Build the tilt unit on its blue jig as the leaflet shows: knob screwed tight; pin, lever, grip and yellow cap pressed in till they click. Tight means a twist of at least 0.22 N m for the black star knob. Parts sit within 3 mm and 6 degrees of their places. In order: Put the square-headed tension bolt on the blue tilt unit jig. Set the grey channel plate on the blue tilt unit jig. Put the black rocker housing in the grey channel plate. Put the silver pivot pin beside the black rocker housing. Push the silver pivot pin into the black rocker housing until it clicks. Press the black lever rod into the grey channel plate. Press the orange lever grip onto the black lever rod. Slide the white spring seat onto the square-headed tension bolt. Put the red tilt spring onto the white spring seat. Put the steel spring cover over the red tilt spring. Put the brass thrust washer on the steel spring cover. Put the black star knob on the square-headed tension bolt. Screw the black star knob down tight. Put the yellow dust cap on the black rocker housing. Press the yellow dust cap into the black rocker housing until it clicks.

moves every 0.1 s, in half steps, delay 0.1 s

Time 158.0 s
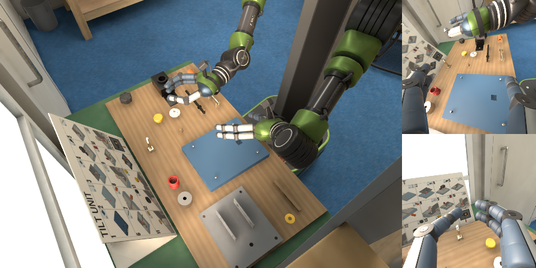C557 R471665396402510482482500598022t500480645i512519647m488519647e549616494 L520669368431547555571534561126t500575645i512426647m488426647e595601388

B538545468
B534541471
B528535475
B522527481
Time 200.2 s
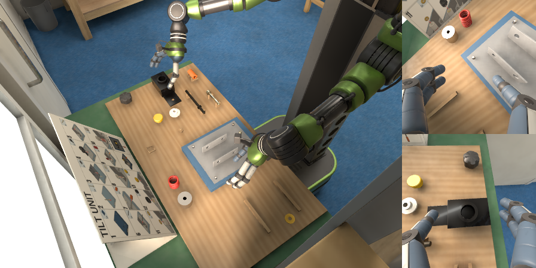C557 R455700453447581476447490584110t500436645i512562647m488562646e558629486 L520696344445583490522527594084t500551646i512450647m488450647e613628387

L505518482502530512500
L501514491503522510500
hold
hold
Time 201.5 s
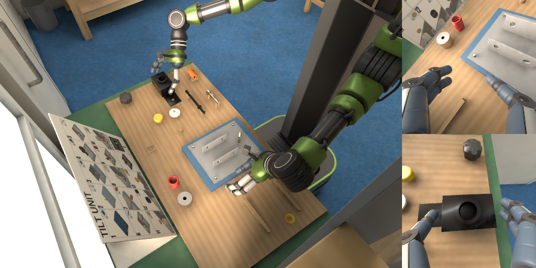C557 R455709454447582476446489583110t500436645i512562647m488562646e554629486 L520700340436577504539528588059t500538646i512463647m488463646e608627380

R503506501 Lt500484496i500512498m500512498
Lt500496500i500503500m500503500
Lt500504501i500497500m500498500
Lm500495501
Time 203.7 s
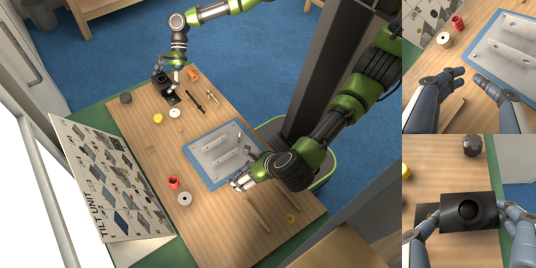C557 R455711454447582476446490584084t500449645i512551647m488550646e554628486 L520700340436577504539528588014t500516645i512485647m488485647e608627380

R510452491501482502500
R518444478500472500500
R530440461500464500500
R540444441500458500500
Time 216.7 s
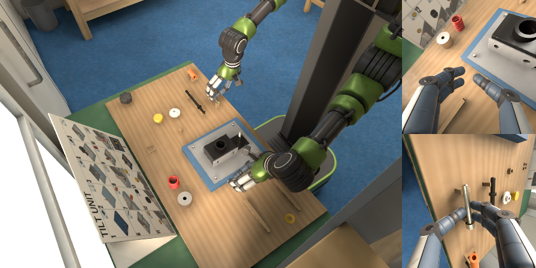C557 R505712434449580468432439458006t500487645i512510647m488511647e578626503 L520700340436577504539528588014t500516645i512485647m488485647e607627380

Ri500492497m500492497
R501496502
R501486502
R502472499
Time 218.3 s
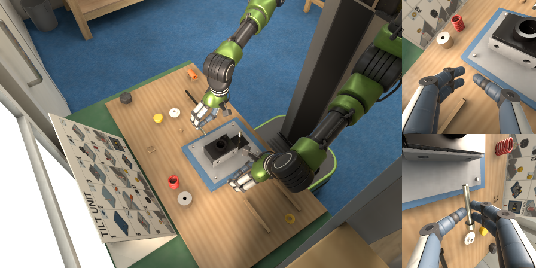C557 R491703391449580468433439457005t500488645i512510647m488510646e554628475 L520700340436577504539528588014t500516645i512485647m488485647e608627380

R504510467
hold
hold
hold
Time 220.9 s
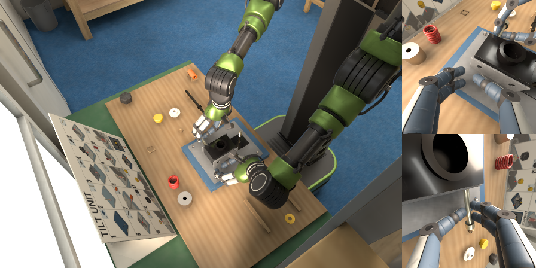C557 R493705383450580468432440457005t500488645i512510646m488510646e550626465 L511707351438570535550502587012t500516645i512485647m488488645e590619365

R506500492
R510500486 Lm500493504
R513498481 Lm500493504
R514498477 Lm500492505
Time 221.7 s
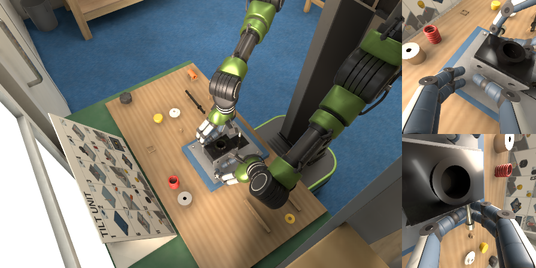C557 R497705378449580468432440457005t500488645i512510646m488510646e549625462 L511707351438570535550502587012t500516645i512485647m488488646e590619365

Lm500489505
Lm500488505
R500500500t500507498i500493498m500494498
R500500500500502500500t500502499i500498499m500498499 Lm500487505
Rt500499500i500501500m500501500
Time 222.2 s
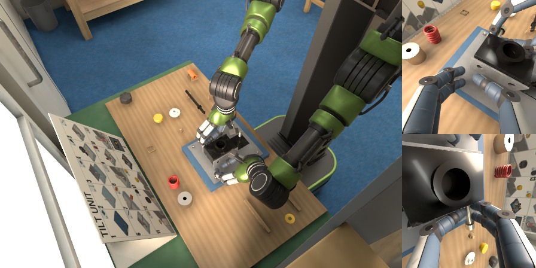C557 R497705378450580468432440457005t500488645i512510647m488510646e549625462 L511707351438570535550502587012t500516645i512485647m488488646e590619365

Rt500498500i500502500m500502500 Lm500486505
R499500503t500497500i500503500m500503500
R493500513t500496500i500504500m500505500 Lm500485505
R485500526t500492500i500510500m500510500
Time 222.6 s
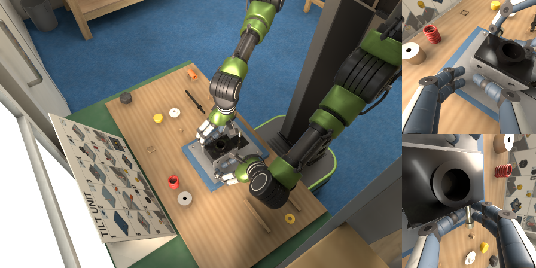C557 R497705378449580468432440458010t500485645i512512647m488512646e549625462 L511707351438570535550502587013t500516645i512485647m488487646e590619365

R477500539t500494500 Lm500484505
R472500544t500496500
R473500542
R479498532t500499500 Lm500483506
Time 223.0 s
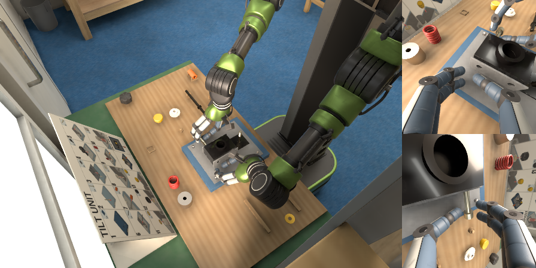C557 R493705383449580468432440458026t500478645i512521647m488521646e550626466 L511707352438570535550502586013t500516645i512485647m488487646e590619365

R479494515
R479486498
R476482491
R479482488 Lm500483506
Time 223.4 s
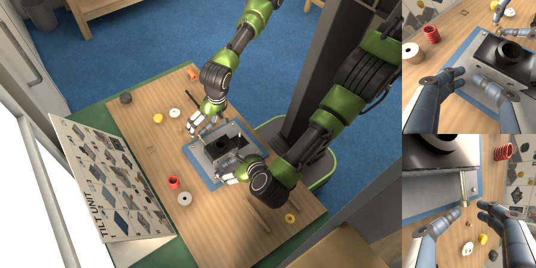C557 R489704387449580468432440458027t500477645i512522647m488522647e550626467 L511707352438570535550502587013t500516645i512485647m488486646e590619365

R489488485 Lm500482506
R503496482
R511500476
R518500469 Lm500481506
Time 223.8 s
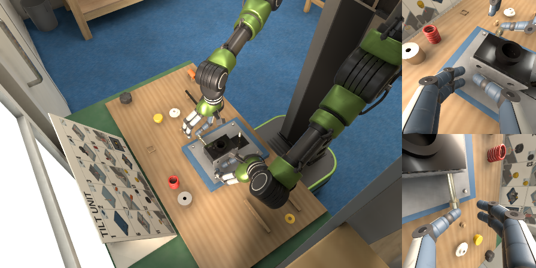C557 R487702384449580468432440458027t500477645i512522647m488522647e548625465 L511707352438570535550502587013t500516645i512485647m488487646e590619365

R520498464
R522500464 Lm500481505
R522498462498498501500t500499501 Lm500480505
R520500464
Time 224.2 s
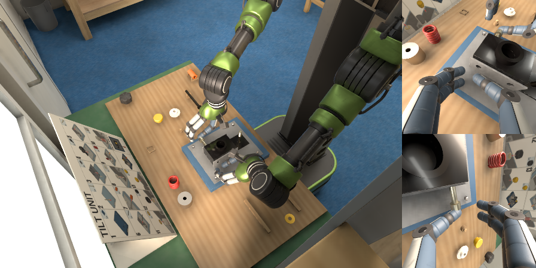C557 R490702381449580469432440458027t500478645i512522647m488522647e548625462 L511707352438571534550502587013t500516645i512485647m488486646e590619365

R517500467t500498501
R513500473 Lm500481506
R509500476
R510500478
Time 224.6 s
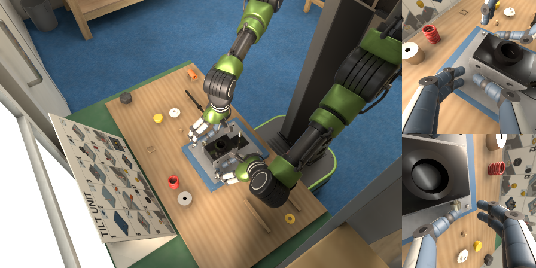C557 R492702377449580468433440457027t500478645i512522647m488522647e548624460 L511707352438571534550502587014t500516645i512485647m488485646e590619365

R510500478
R510500478t500497501
hold
hold
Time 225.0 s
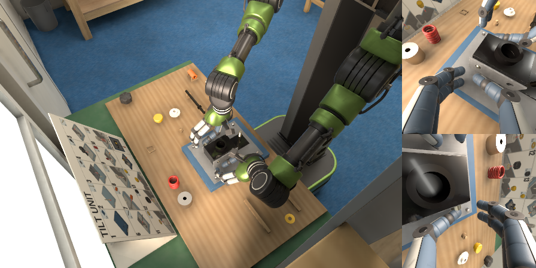C557 R493702375449580468433440457027t500478645i512522647m488522647e547623458 L511707352438571534550502587014t500516645i512485647m488485646e590619365

hold
R496494501t500502500i500498500m500499500
R486486517t500506498i500495499m500496499
R480480542492500496500t500510497i500492498m500493498
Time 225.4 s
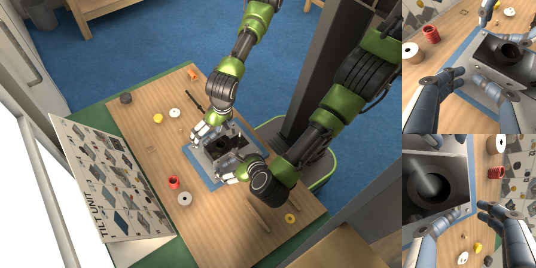C557 R493702375449580468433440457027t500477646i512522647m488522647e547623459 L511707352438571534550502587014t500516645i512485647m488485646e590619365

R479482567490498495500t500511497i500492498m500492498
R486488597486496496500t500497502i500502501m500501501
R495492617489496497500t500493502 Lm500479506
R505498628491498499500t500493502 Lm500478506
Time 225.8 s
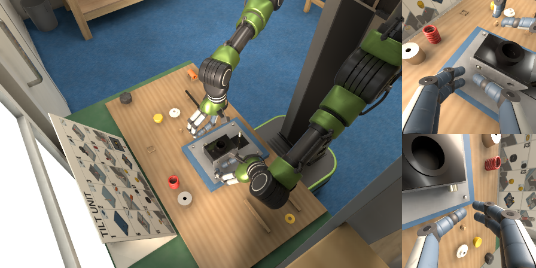C557 R490699384452579463432439459012t500486644i512515645m488516645e551627469 L511707352438570535550501586013t500516645i512485647m488486646e590619365

R511502629
R515506627503502501500
R514510626507502502500
R512514620513504500500
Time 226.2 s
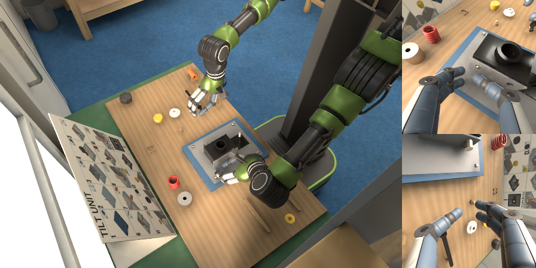C557 R491699407453578460432439461022t500480645i512519647m488519647e561629486 L511707352438570535550502586014t500516645i512485647m488485646e590619365

R508520606516504499500 Lm500479506
R501524575518504497500
R495526545515504495500
R493520519
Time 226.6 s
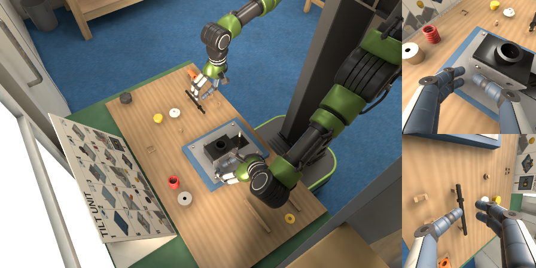C557 R493701427452582467431442457022t500480646i512519647m488519647e569628493 L511706352438570535550502586014t500516645i512485647m488485647e590619365

hold
R497504499504500499500
R499502498502500499500
hold
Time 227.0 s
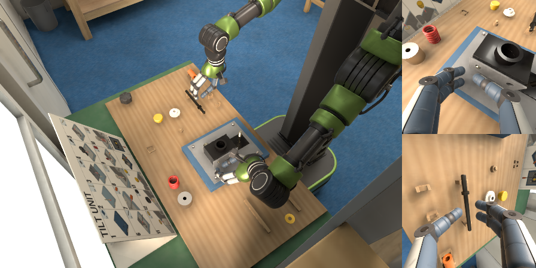C557 R492704429453584471429445455022t500480646i512519647m488519647e569628493 L511706352438570535550502586014t500516645i512485647m488485647e590619365

hold
Lm500478505
hold
R497502497
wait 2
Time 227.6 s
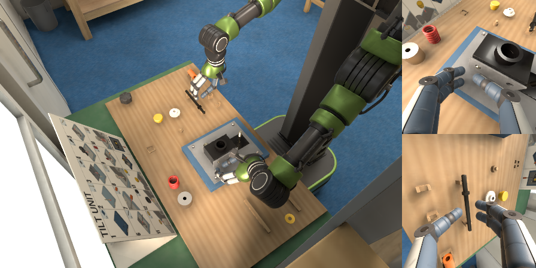C557 R492704429454584471429445455022t500480646i512519647m488519647e568628492 L511706352438570535550502586014t500516645i512485647m488485647e590619365

hold
R494512495
R491524492
R486534490499500498500
R486534490
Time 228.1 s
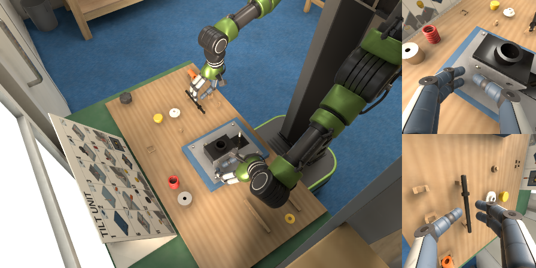C557 R491706428453584471429445455022t500480646i512519647m488519647e567628491 L511706352438570535550502586014t500516645i512485647m488485647e590619365

R487528492
R492522494
hold
R497506497
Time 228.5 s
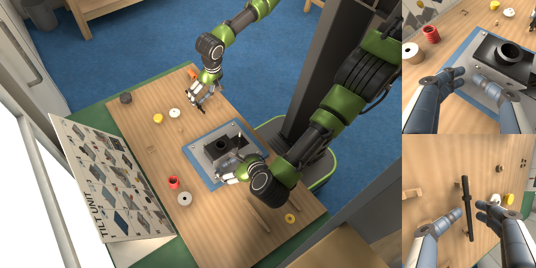C557 R489711427454584471429446455022t500480646i512519647m488519647e564629489 L511706352438570535550502586014t500516645i512485647m488485647e590619365

hold
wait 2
Rt500504500i500495500m500496500
Rt500505500m500495500
Rt500505500i500494500m500495500
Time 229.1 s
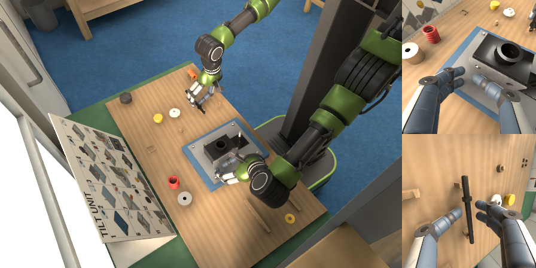C557 R489712427454584471429446455021t500480646i512519647m488519647e564629488 L511706352438570535550502586014t500516645i512485647m488485647e590619365

Rt500505500i500494500m500495500
Rt500505500i500494500m500495500
Rt500505500i500494500m500495500
Rt500500499i500499500m500495500
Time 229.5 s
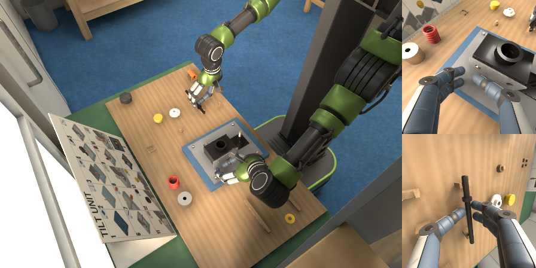C557 R489712427454584471429446455008t500486646i512512647m488512647e564629488 L511706352438570535550502586014t500516645i512485647m488485647e590619365

Rt500503498i500497498m500498499
Rt500509496i500493496m500495497
Rt500514495i500490496m500492496
R499500498500498500500t500514494i500490496m500491496
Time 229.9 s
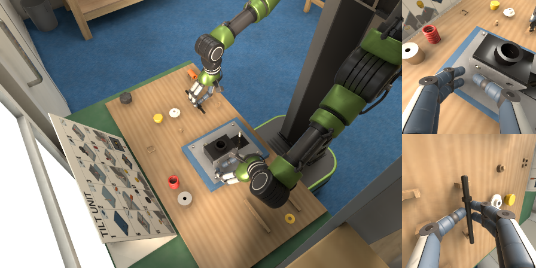C557 R489712427454584471429446455006t500487645i512510646m488510646e564629488 L511706352438570535550502586014t500516645i512485647m488485647e590619365

R499498498
R500488500i500489496
R499476498
R501460491t500512495
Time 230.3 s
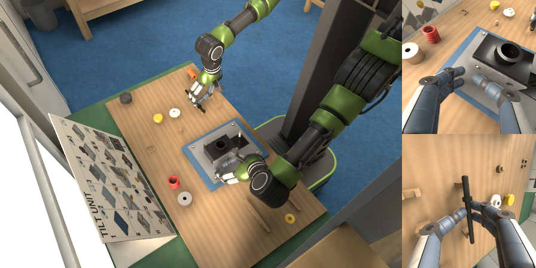C557 R489711427454584470429446455005t500488645i512510647m488510646e564629489 L511706352438570535550502586014t500516645i512485647m488485647e590619365

R506450479
R519444454
R530444428
R539464404
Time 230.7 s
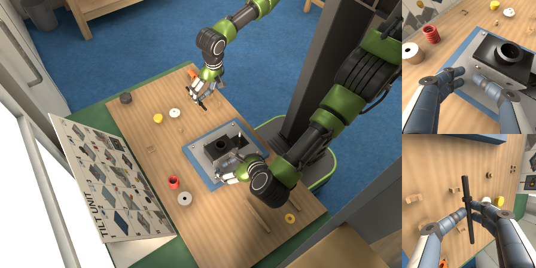C557 R491702422454584471429446455005t500488645i512510647m488510646e565629489 L511706352438570535550502587014t500516645i512485647m488485647e590619365

R544490392
R545520396
R542536405
R534536427
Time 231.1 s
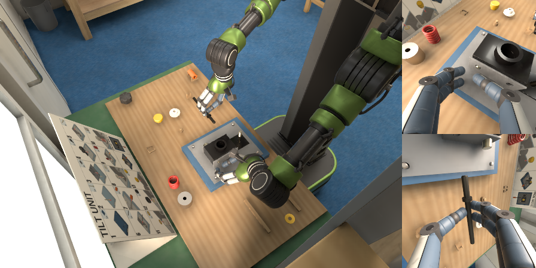C557 R499701405454584471429446455005t500488645i512510647m488510646e560629484 L511706352438570535550502586014t500516645i512485647m488485646e590619365

R526526448
R514514472
R507506487
hold
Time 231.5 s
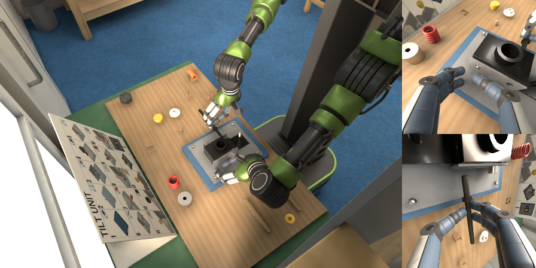C557 R503705396454584471429446455005t500488645i512510647m488510646e557628478 L511707352438570535550502586014t500516645i512485647m488485646e590619365

hold
hold
R501500496
R504502492500502500500 Lm500478505
R505502490
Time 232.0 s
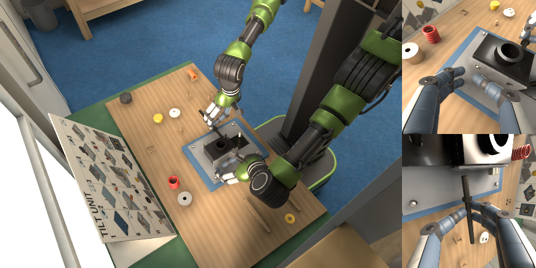C557 R503705396454584470429446455005t500488645i512510647m488510646e557628477 L511707352438570535550502586014t500516645i512485647m488485646e590619365

R505502490
R503500491
R503500491
R505500490
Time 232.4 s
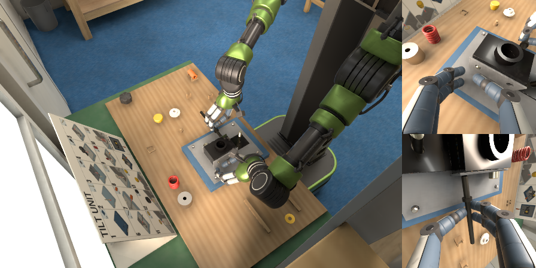C557 R504705394454584471429446455005t500488645i512510647m488510646e556628477 L511707352438570535550502586014t500516645i512485647m488485646e590619365

R505500490
hold
hold
hold
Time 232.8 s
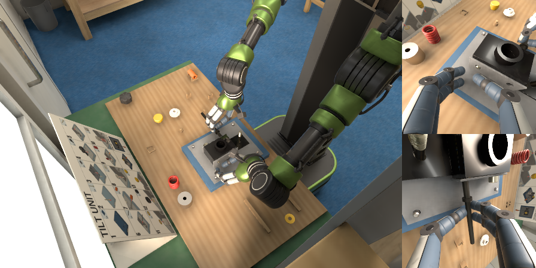C557 R505705393454584471429446456005t500488645i512510647m488510646e556628476 L511707352438570535550502586014t500516645i512485647m488485646e590619365

R505500490
R510500480 Lm500478506
R516498472
R516498472
R514498477
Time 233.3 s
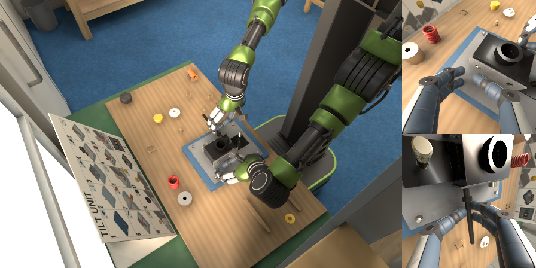C557 R507705391454584471429446455005t500488645i512510647m488510646e556628474 L511707352438570535550502586014t500516645i512485647m488485646e590619365

R511500482
R508502487
R507500487
R508500485
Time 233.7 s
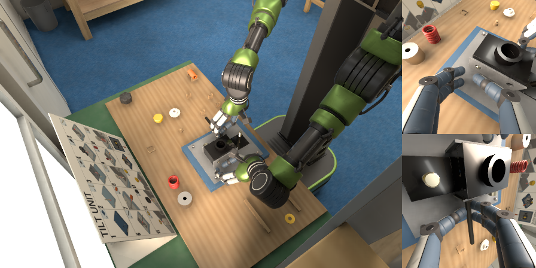C557 R509705387454584471429446456005t500488645i512510647m488510646e555627472 L511707352438570535550502586014t500516645i512485647m488485646e590619365

R509498482
hold
Ri500488495m500490496
hold
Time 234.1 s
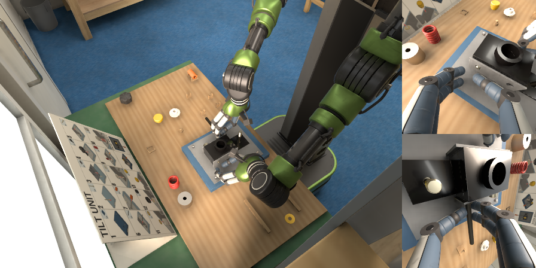C557 R509705387454584472429446456005t500489645i512510647m488510646e555627471 L511706352438571534550502587014t500516645i512485647m488484647e590619365

hold
R502498493
R499498498
R498498501 Lm500480505
R497500503
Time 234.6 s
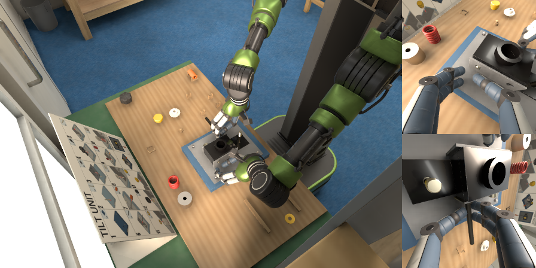C557 R509705387454584471429446456005t500489645i512510647m488510646e555627471 L511706352438570534550502587014t500516645i512485647m488484647e590619365

R497500503
hold
hold
hold
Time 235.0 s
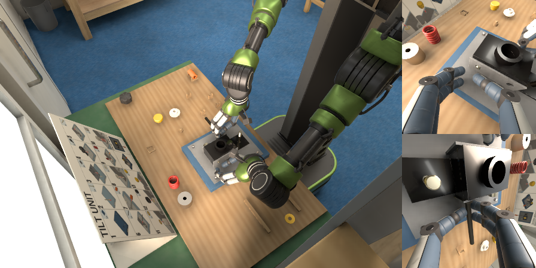C557 R509705387454584471429446455005t500488645i512510647m488510646e555627472 L511706352438570535550502586014t500516645i512485647m488484647e590619365

Lm500481505
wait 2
R497500503
R495500506
R498500501
R501500496
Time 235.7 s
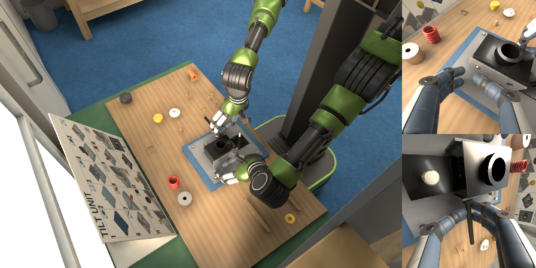C557 R509705388454584471429446455005t500488645i512510647m488510646e555628472 L511706352438570535550502586014t500516645i512485647m488484647e590619365

R505500490 Lm500482505
R505500490
R507500489
R505500490t500511496i500487494
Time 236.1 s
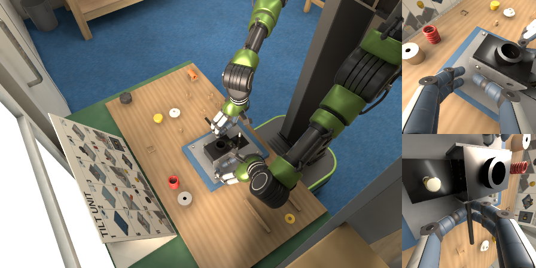C557 R509705387454584471429446455005t500489645i512510647m488510646e555627471 L511706352438570535550502586014t500516645i512485647m488484647e590619365

R507498487
R508498485
hold
hold
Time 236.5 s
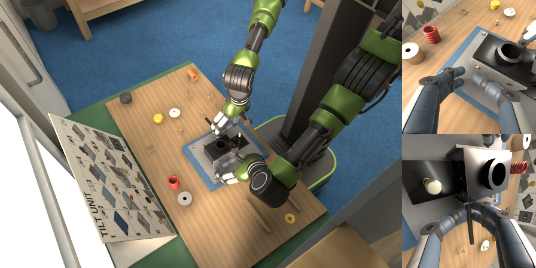C557 R510705386454584472429446456005t500488645i512510647m488510646e555627471 L511706352438571534550502587014t500516645i512485647m488484647e590619365

R507500487 Lm500483505
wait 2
R504500492
R501500497
R498500501
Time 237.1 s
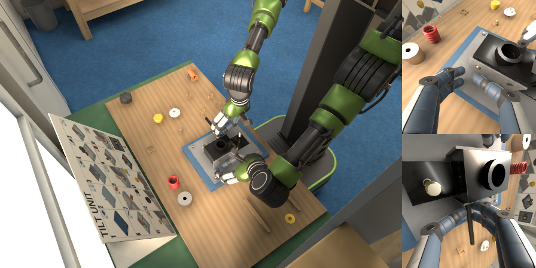C557 R510705386454584472429446456005t500488645i512510647m488510646e555627471 L511706352438571534550502587014t500516645i512485647m488484647e590619365

R497500503
R497500503
hold
Lm500483505
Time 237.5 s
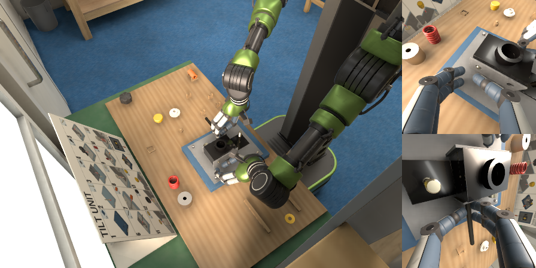C557 R509705387454584471429446455005t500488645i512510647m488510646e555627471 L511706352438570535550502586014t500516645i512485647m488485647e590619365

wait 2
Rt500506498i500494497m500495498
R499500503500502500500t500501500i500499500m500499500
Rt500499500i500501500m500502500
R499498503500500500500t500497500i500503500m500503500
R504488505t500496500i500504500m500504500 Lm500484505
R511476509t500493500i500508500m500507500
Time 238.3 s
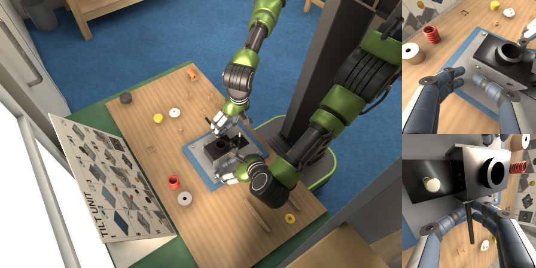C557 R509705387454584471429446456009t500486646i512512647m488512647e555627472 L511706352438570535550502586014t500516645i512485647m488485647e590619365

R518470511
R518472509i500505499
R510480505i500502499
R505492503
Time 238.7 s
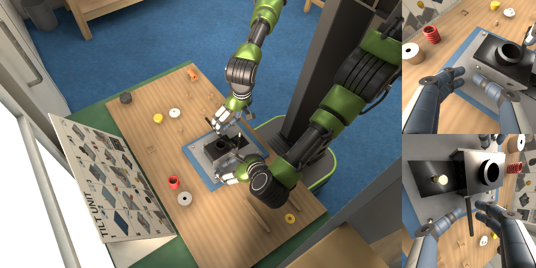C557 R512700389454584471429446456022t500480646i512519647m488519647e557628475 L511706352438570535550502586014t500516645i512485647m488485647e590619365

hold
hold
hold
R495500512495498497500t500495500i500505500m500505500
R491500530491496497500
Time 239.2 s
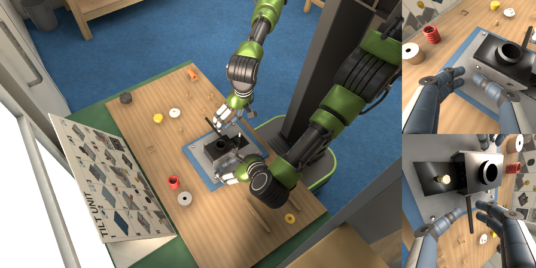C557 R512699389454584471429446456023t500479646i512520646m488519647e557628476 L511706352438570535550502586014t500516645i512485647m488485647e590619365

R480500565487496498500
R472500592487498500500m500502500
R469500615492498500500
R465500622
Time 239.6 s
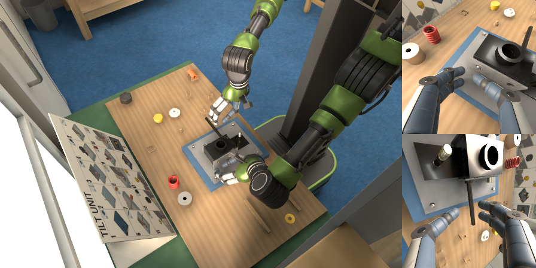C557 R509699398456583465429444458033t500474646i512524646m488524647e561629485 L511706352438570535550502586014t500516645i512485647m488485647e590619365

R464500626499500504500
R464502626502502506500
R464502626504502505500
R464502625508504504500
